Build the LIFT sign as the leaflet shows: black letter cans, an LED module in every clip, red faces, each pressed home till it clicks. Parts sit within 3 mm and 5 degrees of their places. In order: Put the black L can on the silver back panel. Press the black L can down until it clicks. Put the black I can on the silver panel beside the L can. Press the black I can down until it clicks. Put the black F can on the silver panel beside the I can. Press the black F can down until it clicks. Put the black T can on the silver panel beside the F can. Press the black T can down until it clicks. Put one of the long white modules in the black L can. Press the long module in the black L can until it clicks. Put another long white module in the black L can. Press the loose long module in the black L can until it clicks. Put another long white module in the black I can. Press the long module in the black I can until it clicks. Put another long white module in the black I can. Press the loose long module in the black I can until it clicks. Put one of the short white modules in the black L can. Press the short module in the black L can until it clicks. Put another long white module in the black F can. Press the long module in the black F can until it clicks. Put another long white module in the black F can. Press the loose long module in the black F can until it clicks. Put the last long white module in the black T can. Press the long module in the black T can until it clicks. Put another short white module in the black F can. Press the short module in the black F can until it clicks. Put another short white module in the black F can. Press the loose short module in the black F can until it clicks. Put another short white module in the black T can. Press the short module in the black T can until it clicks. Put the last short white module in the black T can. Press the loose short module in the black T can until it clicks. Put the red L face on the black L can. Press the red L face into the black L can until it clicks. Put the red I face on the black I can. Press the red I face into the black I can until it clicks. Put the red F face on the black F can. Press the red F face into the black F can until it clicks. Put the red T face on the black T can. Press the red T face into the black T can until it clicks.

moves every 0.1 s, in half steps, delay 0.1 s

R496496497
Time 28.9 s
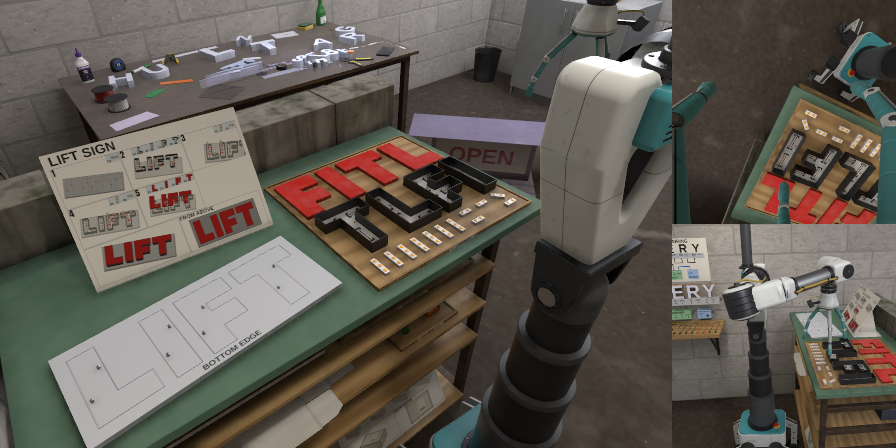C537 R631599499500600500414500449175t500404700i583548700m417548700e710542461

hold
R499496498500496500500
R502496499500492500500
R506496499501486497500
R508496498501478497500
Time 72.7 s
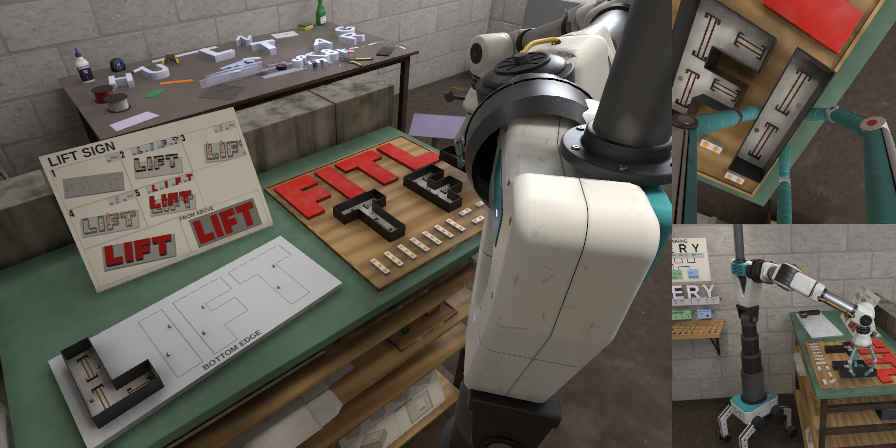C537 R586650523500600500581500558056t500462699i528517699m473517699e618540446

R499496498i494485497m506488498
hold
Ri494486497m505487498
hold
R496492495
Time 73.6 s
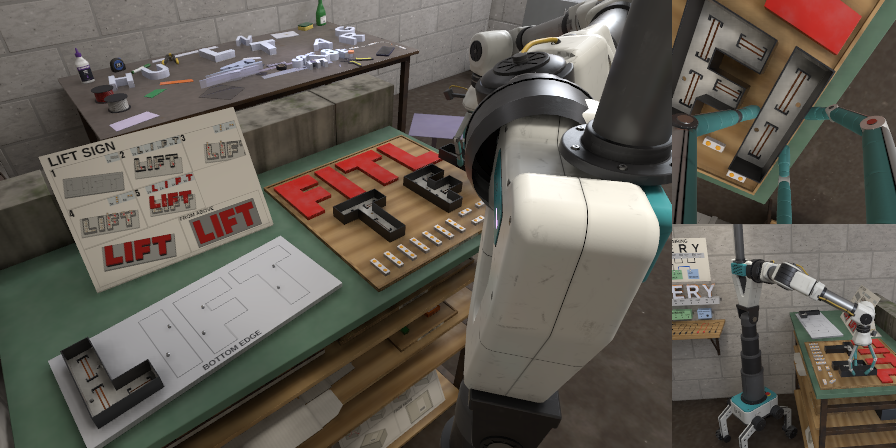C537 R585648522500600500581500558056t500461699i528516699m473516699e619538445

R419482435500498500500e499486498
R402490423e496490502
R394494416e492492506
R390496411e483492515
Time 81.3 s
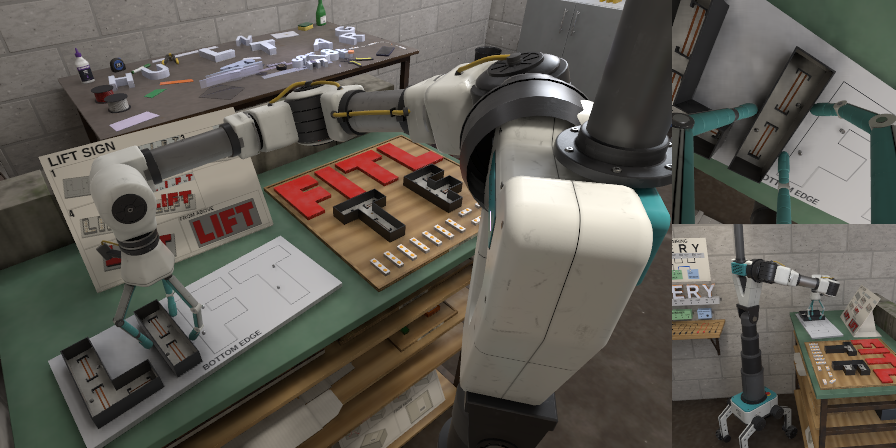C537 R416657386499600499574501567074t500456699i538522699m463521700e486578442

R501468497i500500501
R501464497t500503500i498499501m503499500
R500470496t500508500i493496500m507496500
R500480496502502499500t500506500i495497500m504498500
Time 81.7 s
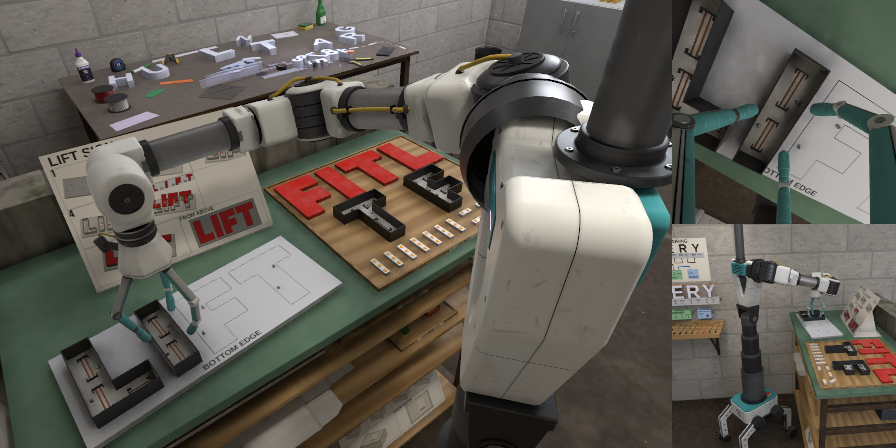C537 R416652386499600499574502567068t500460699i536520700m465520700e486576442

R496490493t500502499m503498499
R496494491503502496500t500502500i499499500m502499500
Rt500505500i496498500m505497500
R500498496t500504501
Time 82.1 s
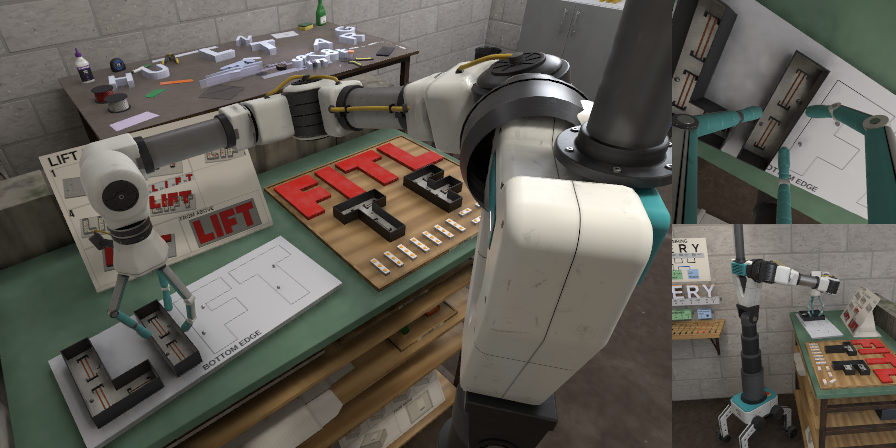C537 R415651385500600500575500567058t500465699i532518700m470517700e484575441

R501500497t500503500i496498500
R502504499t500502499i497498499m503498499
R501508497t500501500i498499500m501500500
R501514497m499500500
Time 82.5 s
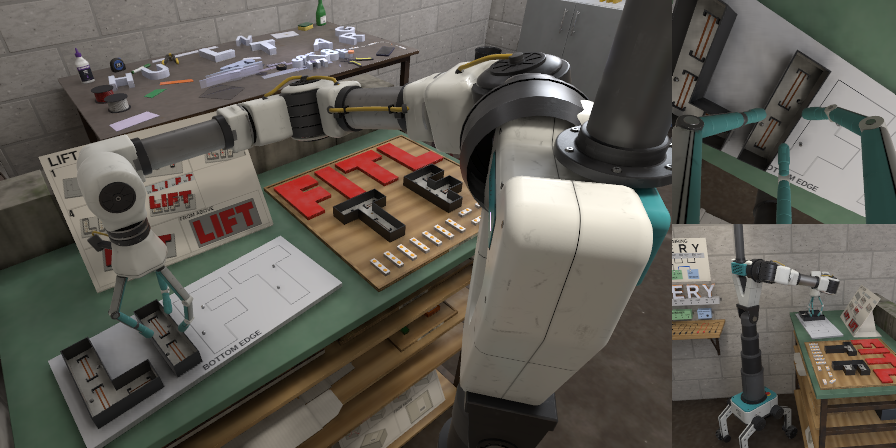C537 R415652385501600500575500566049t500469699i527516699m474515699e484576440

R501516497
R504520498m499500500
R503524496
R503526496
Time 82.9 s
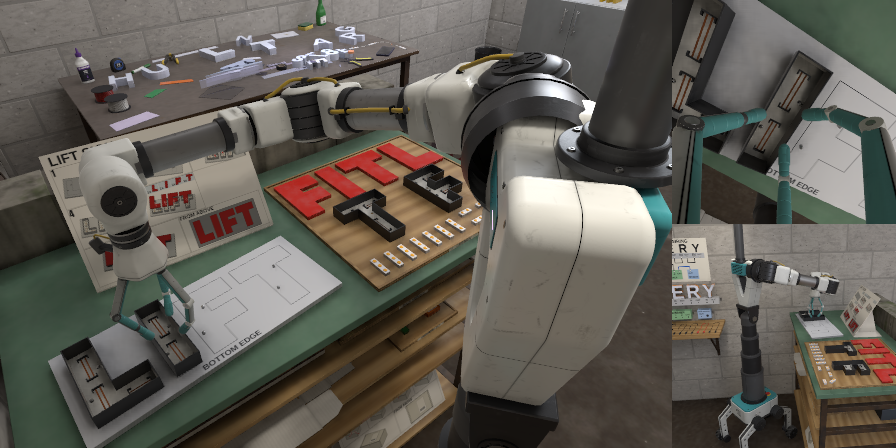C537 R415653385500600500575500566050t500468699i527517699m473516699e484576440

R501526497500500500500i501499501
R502528499t500501500i500499501
Rt500502500i499498501m501499501
R504526498
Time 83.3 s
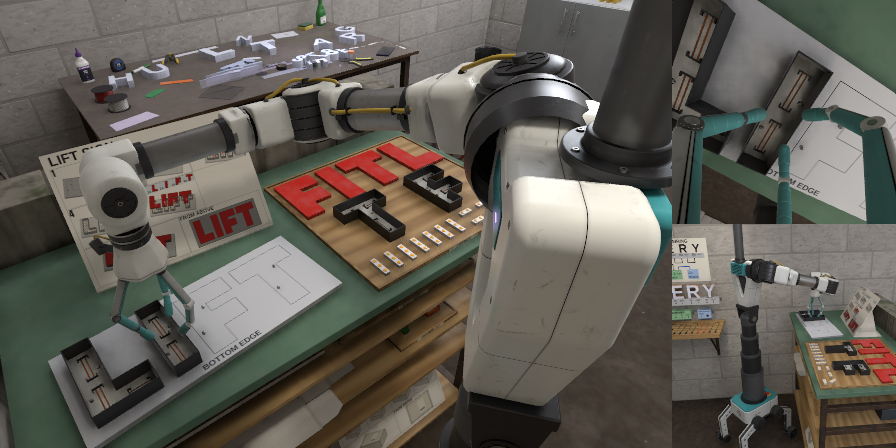C537 R415653385500600500575500566050t500469699i527516698m473516698e484576440

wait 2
R504518498
R504508498t500499500i501500501m499500501
R507490501t500491500i507503501m493504501
R514474506t500486500i512506501m488506501
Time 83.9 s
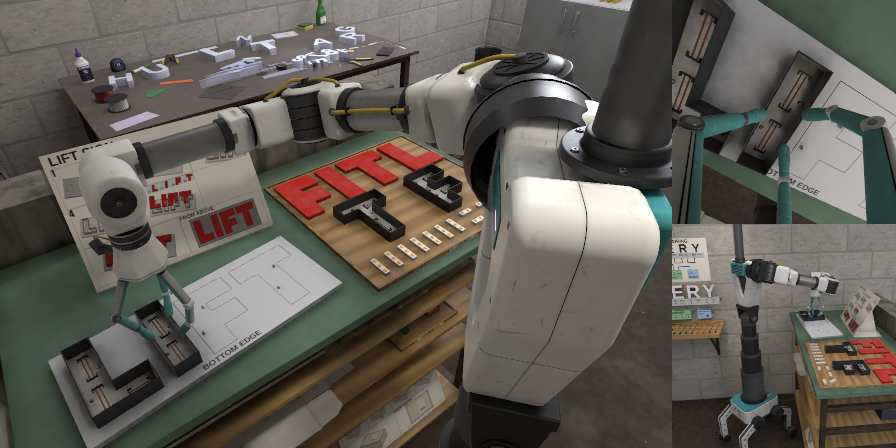C537 R415653385501600500575499566051t500467699i527516698m472516698e484576440

R532468520t500486500i514508501m487508501
R553470536500502500500t500494500i507504501m493504501
R575484554500502500500i502501500m498501500
R591492567
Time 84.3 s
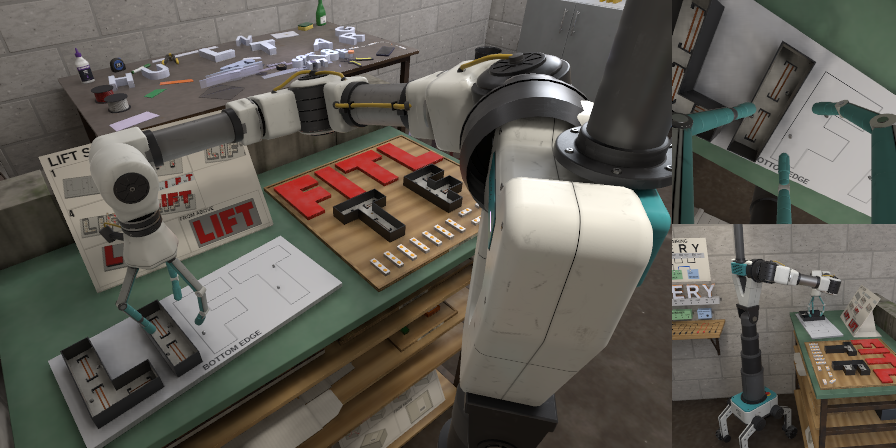C537 R422649391500600500575500566079t500455699i540523700m460523700e491574447

R600496574500502500500m501499500
R605496578
R605498578499502498500
R605498578499502498500
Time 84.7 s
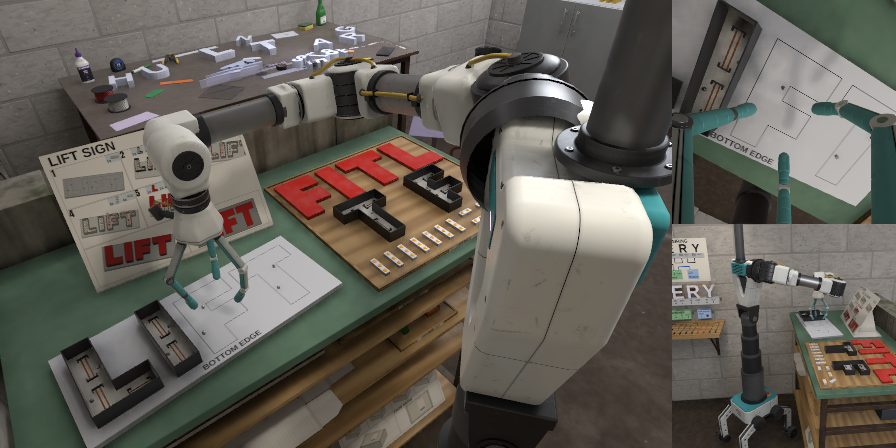C537 R439648405499600500576500565077t500455699i539523699m461522699e509572460

R605498578
R605498578501502497500
R605498578
R605498578500502500500
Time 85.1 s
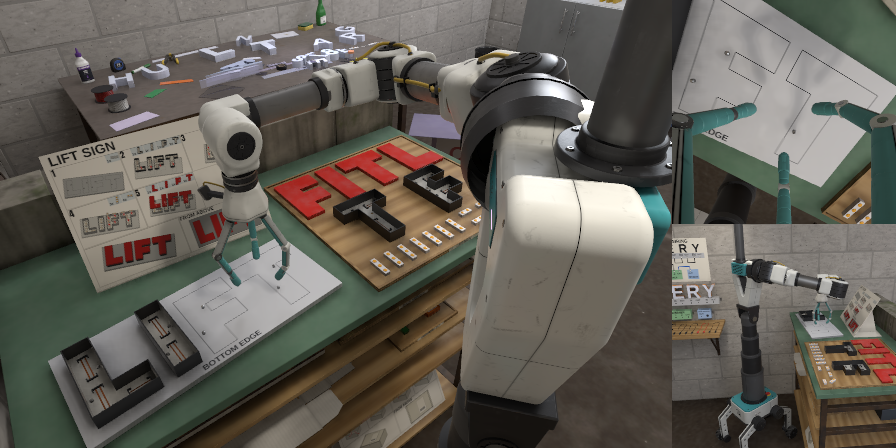C537 R457648419500600500577500564077t500455699i539523699m461522699e530568469

R605498578500504500500
R606498580
R607498577
R605498578
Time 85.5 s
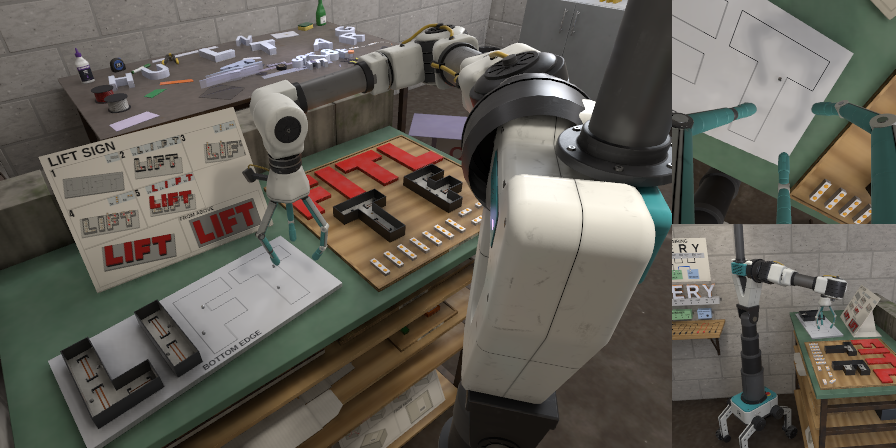C537 R475649433500600500578500563077t500455699i539523699m461522699e553561473

R605496578499502498500
R605496578
R605498578500504500500
R606498580e618440467
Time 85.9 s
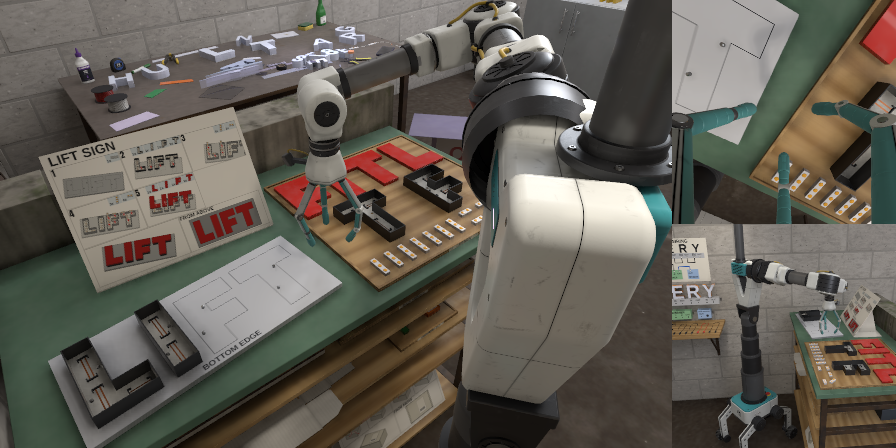C537 R493648447500600500578500562077t500455699i539523699m461522699e575551470

R606498580
R605496578500502500500
R605498578
R606498580
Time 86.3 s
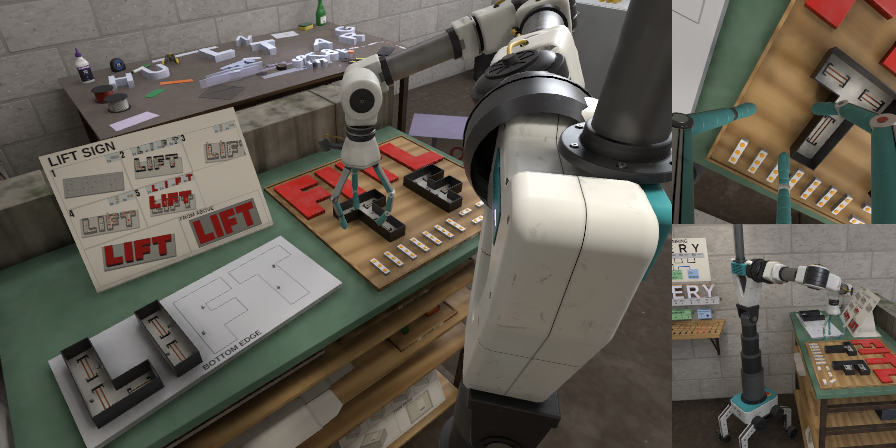C537 R511648461500600500579500561077t500455699i539523699m461522699e593541463

R605498578502502499500
R606498580e564462453
R605496578502502499500e560472455
R605496578500502500500e555482458
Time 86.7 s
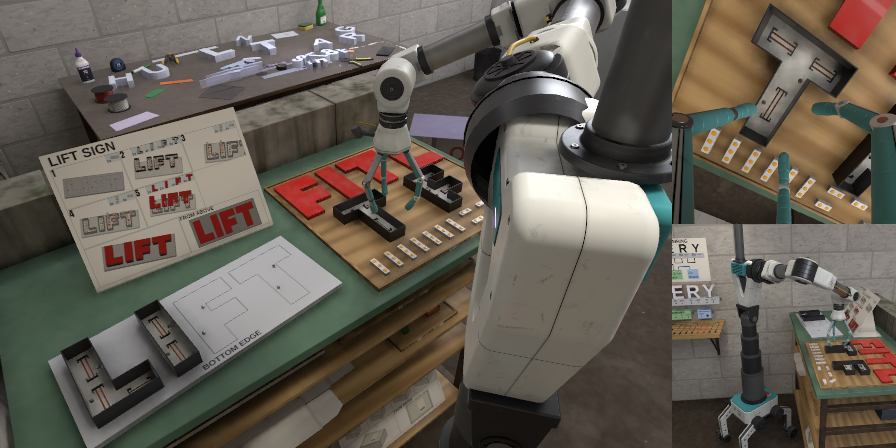C537 R529649476500600500580500560077t500455699i539523699m461522699e606534455

R603496579500504500500
R605498578
R602498577
R596498573502502499500
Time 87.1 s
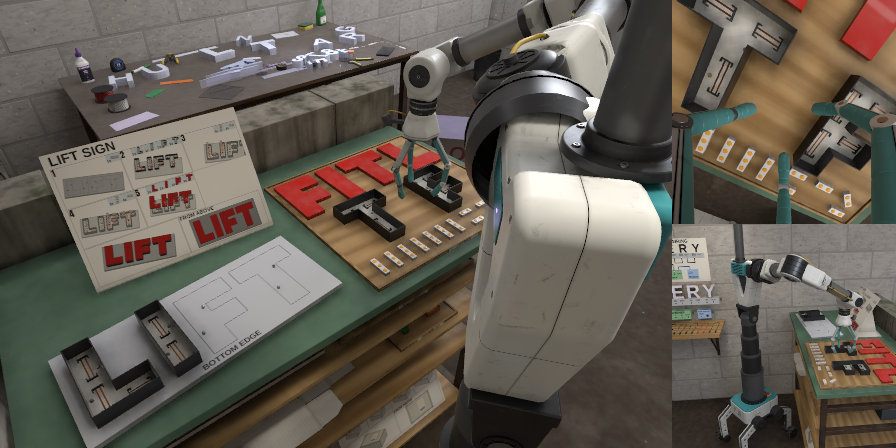C537 R547648490500600500581500559077t500455699i539523699m461522699e613531449

R584502564e519510484
R567506552
R544510532
R524512517
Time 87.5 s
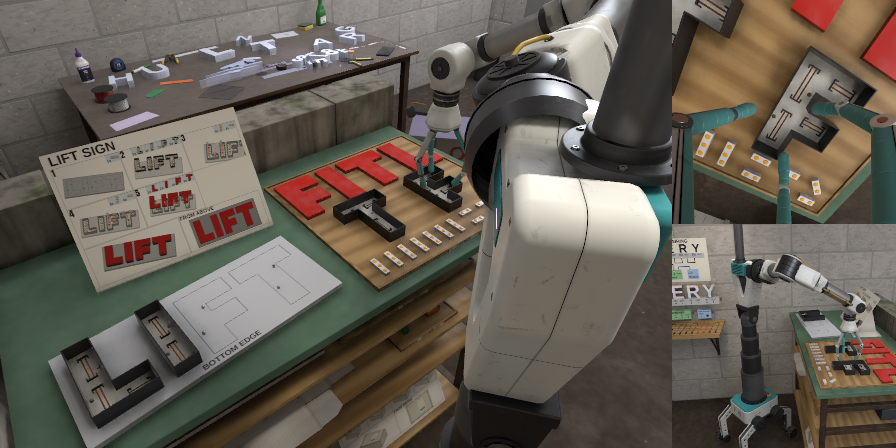C537 R560650500500600500581500558077t500455699i539523699m461522699e617532446

R507510505
hold
R499500498
hold
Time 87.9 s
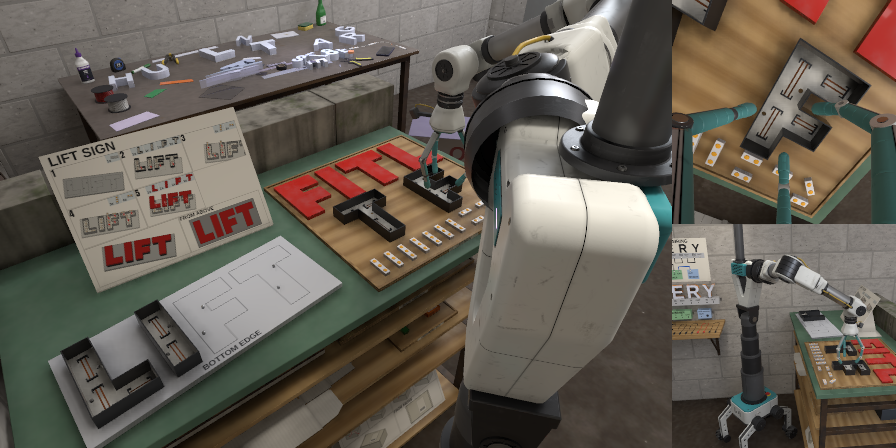C537 R561651501500600500581500558077t500455699i539523699m461522699e616532446

hold
hold
hold
R496498497
R495498498
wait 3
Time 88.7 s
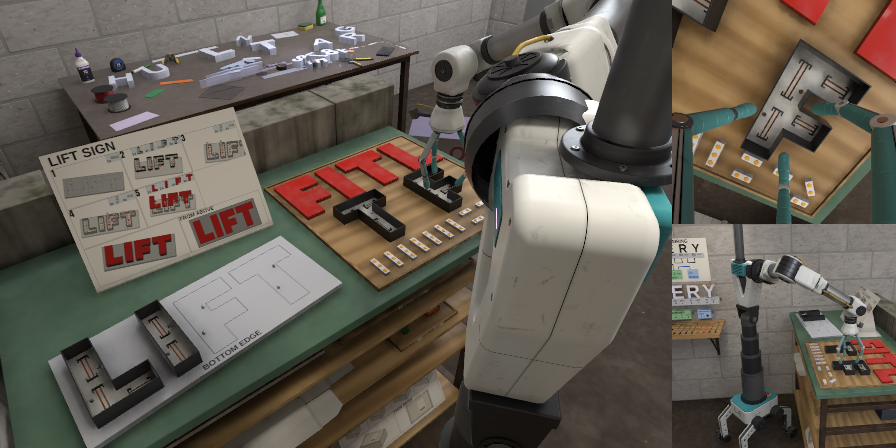C537 R561651501500600500581499558077t500455699i539523699m461522699e616532446

R499506498
R499516498
R499528498
R499530498
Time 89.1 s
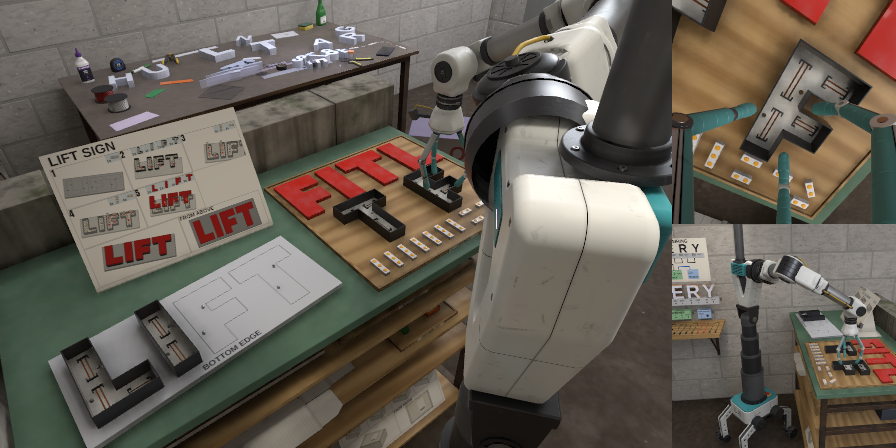C537 R561653501500600500581499558077t500455699i539523699m461522699e615533447

R498528496
R498524496
R498516496
R499510498
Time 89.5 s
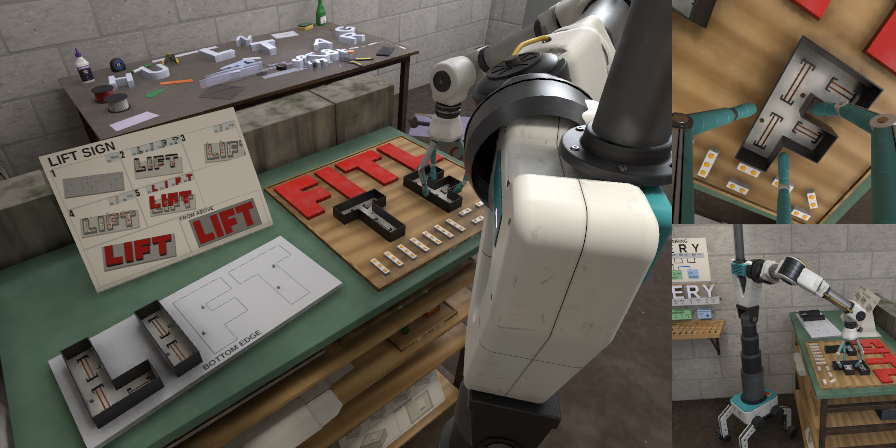C537 R561658501501600500581500558077t500455699i539523699m461522699e614534449

R499502498
hold
hold
Rt500506500i495497500m505497500
Rt500511500i491494500m510495500
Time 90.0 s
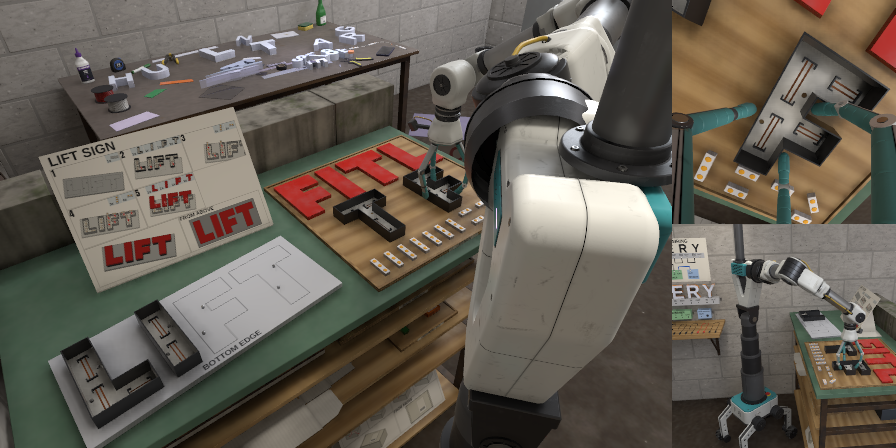C537 R561659501500600500581499558075t500456700i538522699m462522699e614534449

Rt500512500i490494500m511494500
Rt500501500i499500500m501500500
Rt500508498i491494498m508494498
Rt500517496i481487495m519487495
Rt500523494i474483492m526483492
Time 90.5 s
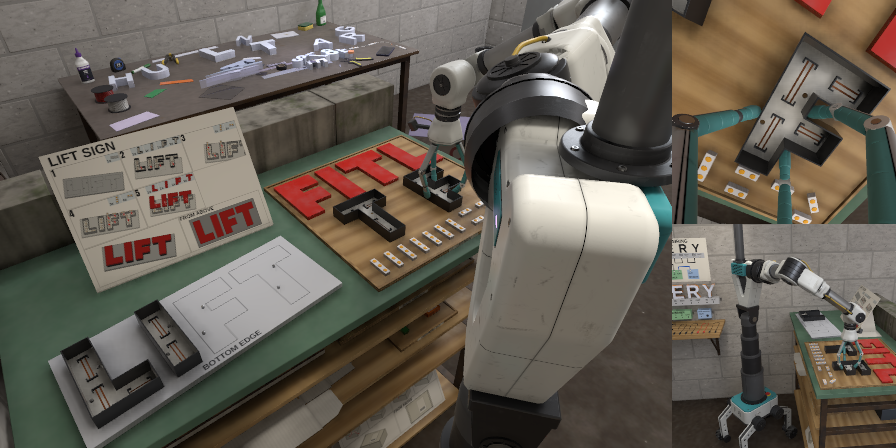C537 R561659501500600500581499558061t500462699i531519699m470519699e614534449

Ri477483493m521484493
Rt500526494i475481492m523482492
R498492496t500525494
R498486496i476480492
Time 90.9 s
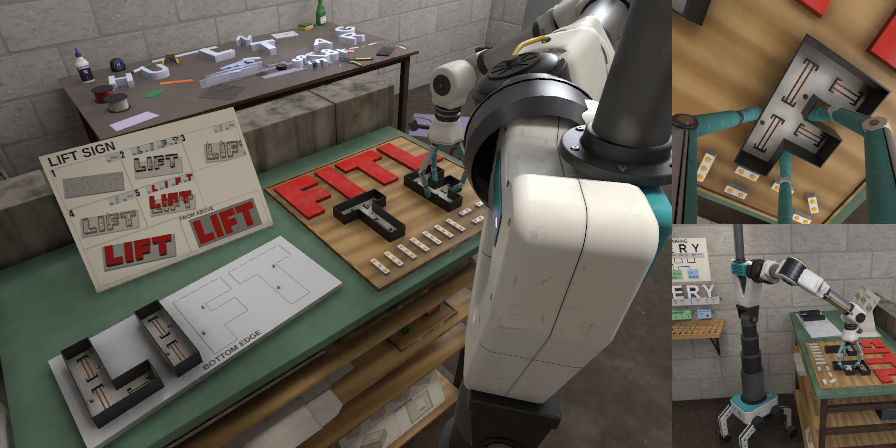C537 R561659501500600500581499558056t500463699i529519699m472518699e614534449

R499474498
R499466498e508502494
R499458498t500524495i476479492m522481493
R498460496
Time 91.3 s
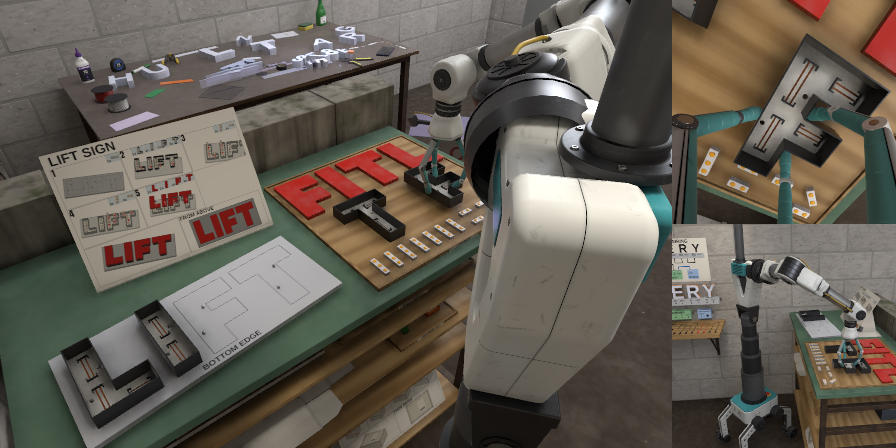C537 R561655501500600500581500558056t500463699i529519699m472518699e615533447

R498464496
R500476496i477478492m522480492
R499484498
hold
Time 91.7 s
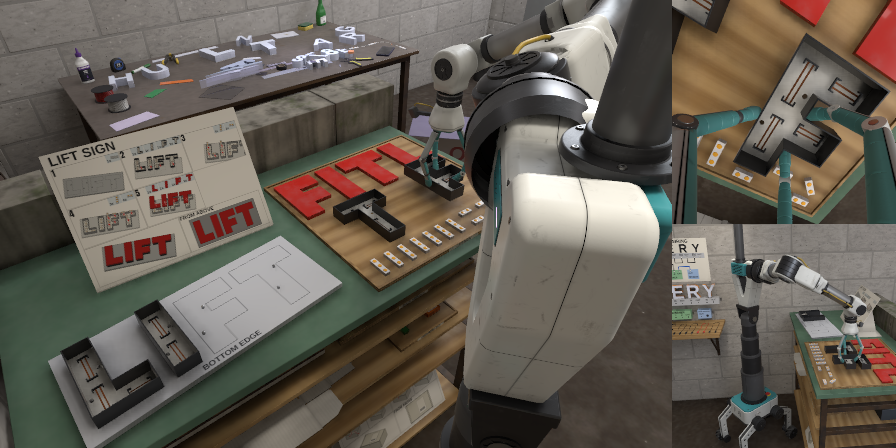C537 R561650501500600500581499558056t500462699i529518699m472517699e617532446

hold
Ri478478492m521480493
hold
R498492496
R496484495
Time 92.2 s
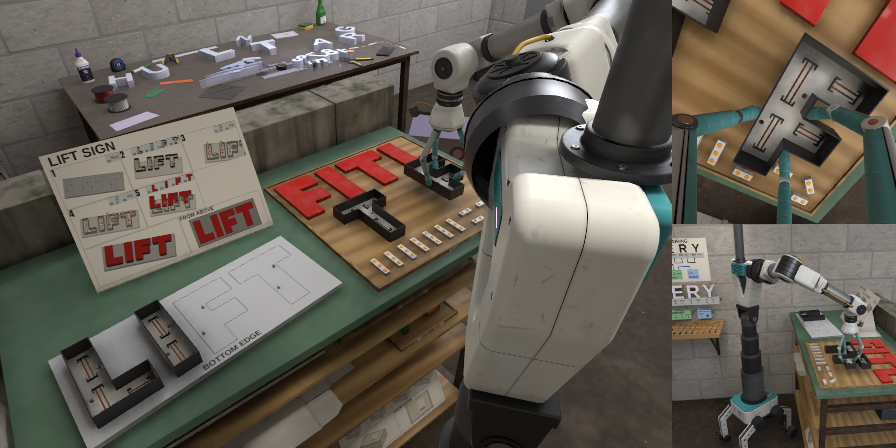C537 R561650501500600500581500558056t500462699i529517699m472517699e617532446

R484476486t500526494i479478492m519481493
R468472471
R444476454
R423484437500498500500
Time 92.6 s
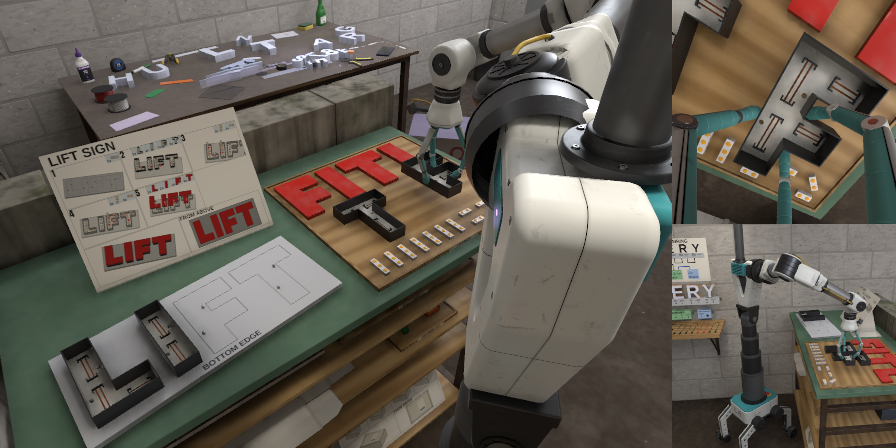C537 R556646497500600500581500558056t500462699i529517699m472517699e616530446

R405492424m518480493e475508526
R396496415
R393496412498498501500
R394496411498496501500
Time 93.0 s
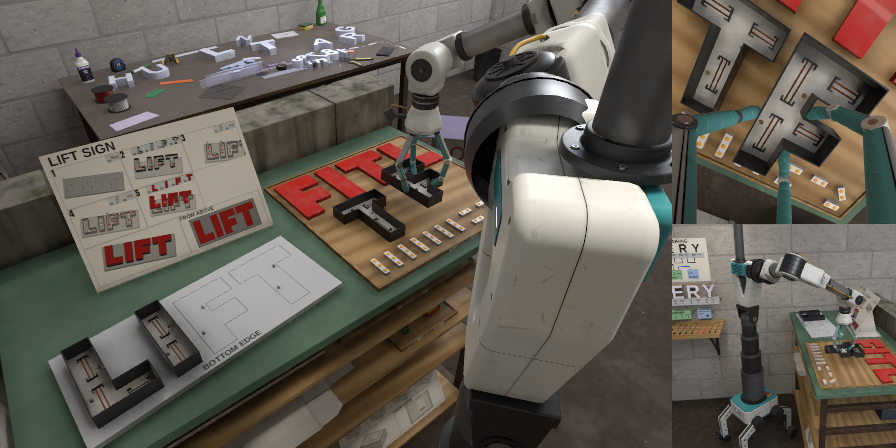C537 R540645484500600500581500559056t500462699i529517699m472516699e611530450

R393496412
R393496412i480478492m517481493e443536548
R394498409500498500500
R394498411
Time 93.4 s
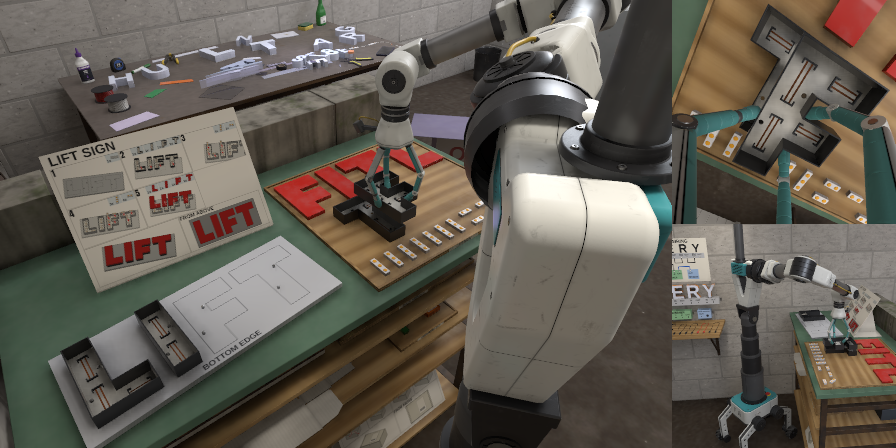C537 R521645469500600500580500561056t500461699i529516699m472516699e601535458

R393498412501496502500i481478492m516480494
R393496412
R394496409
R394496411500498500500
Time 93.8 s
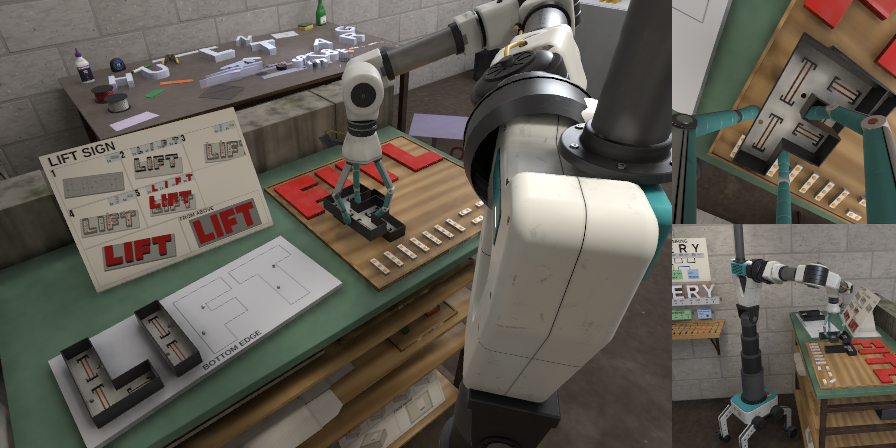C537 R503645454500600500579500562057t500461699i529516699m472516699e586544467

R394498411500496500500
R394496411i482478493m515481494
R394496411
R396496410500498500500
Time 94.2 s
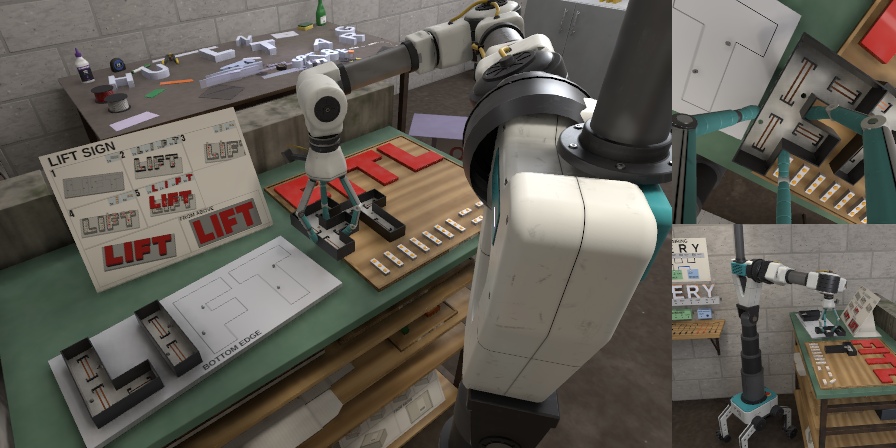C537 R484645439500600500578500563057t500461699i529516699m472516699e565556472

R396496410e367556500
R396498410501496502500m514480495e367548491
R394496411e367544482
R394496411e367538474
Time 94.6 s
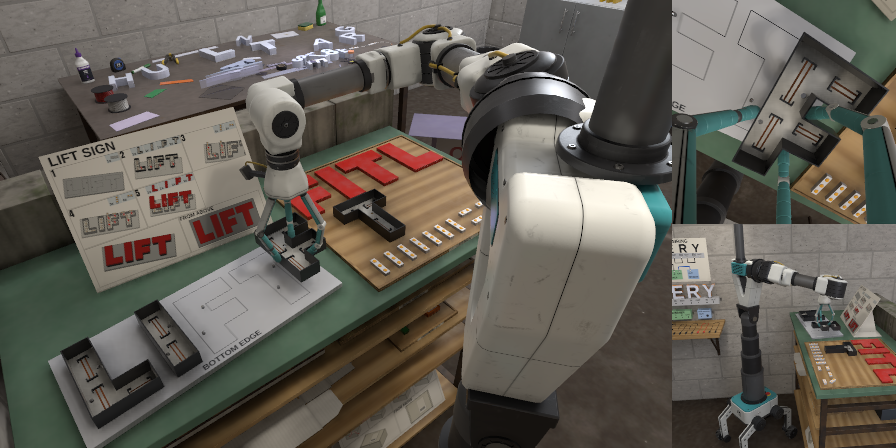C537 R466645424500600500576500564057t500461699i529516699m472515699e540566471

R396496410500498500500
R397496412
R397498412501496502500
R401498415
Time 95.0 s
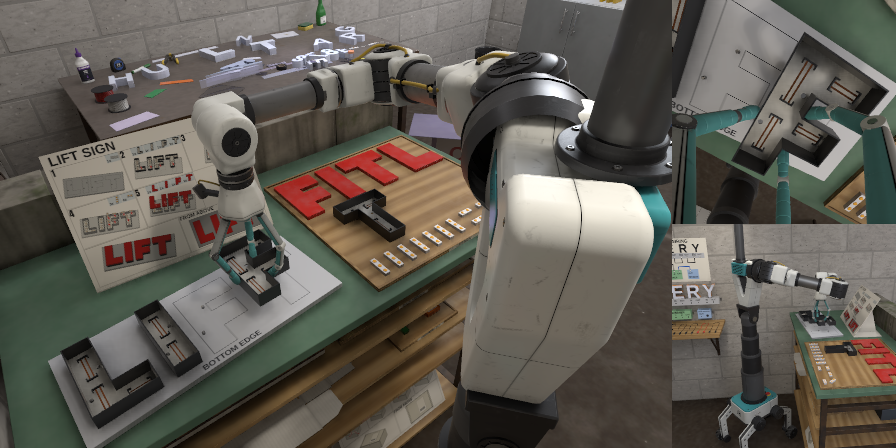C537 R448645409501600500576500565057t500461699i529516699m471515699e517572464

R408498420
R423498433501498502500
R442504450
R465510468
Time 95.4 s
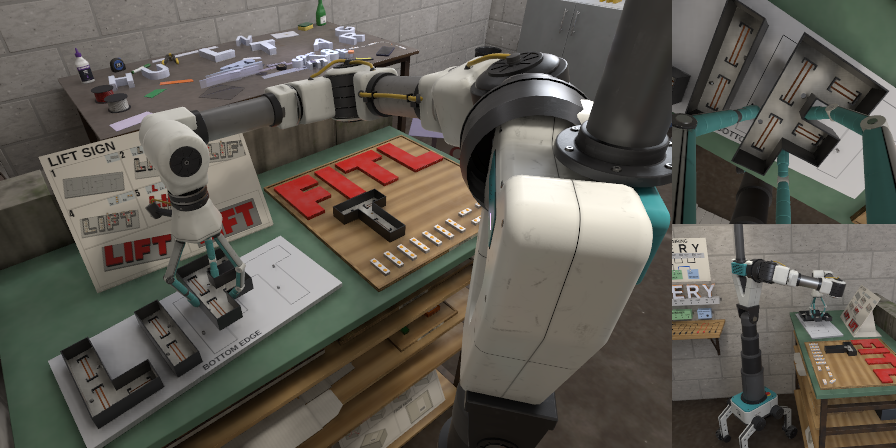C537 R433646397500600500575500566057t500461699i529516699m471515699e500574454

R483512484
hold
hold
hold
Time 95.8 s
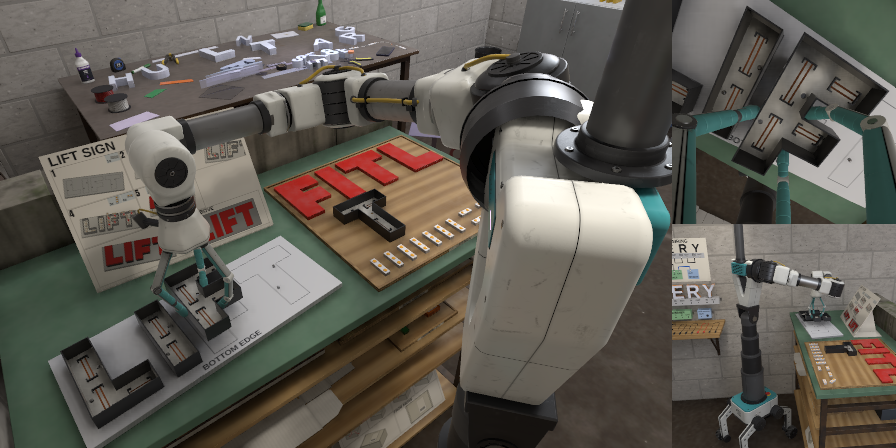C537 R431648395500600500575500567057t500461699i529516699m471515699e498575453

hold
hold
hold
R505496496
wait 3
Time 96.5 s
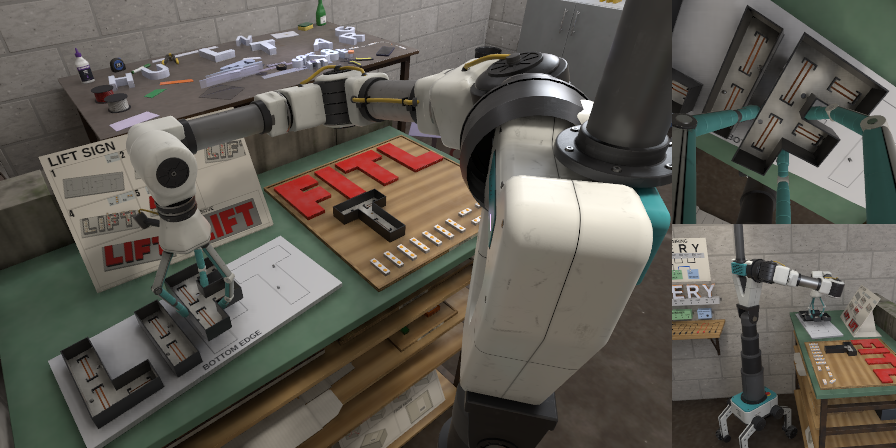C537 R431648395500600500575500567057t500461699i529516699m471515699e499575453

R502498499
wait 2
R504500498
R504506500501498497500
R504518500
R502528499
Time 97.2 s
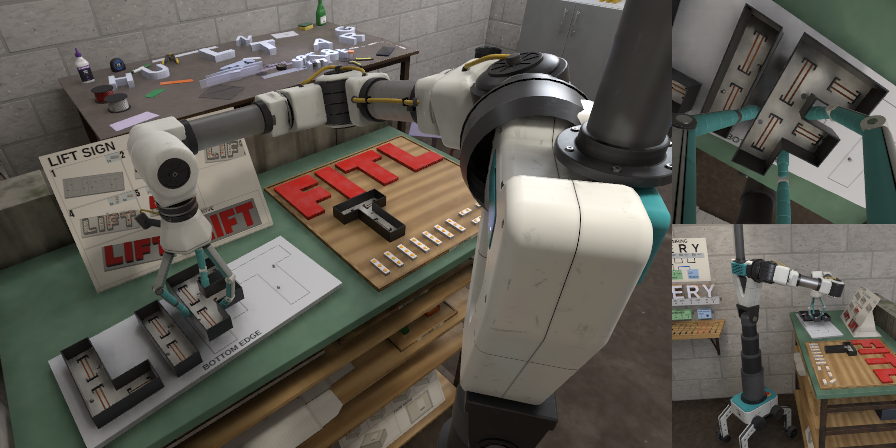C537 R432649395500600500574500567057t500461699i529516699m471515699e499576453

R501530497
R501526497501500502500
R501520497
R501516497
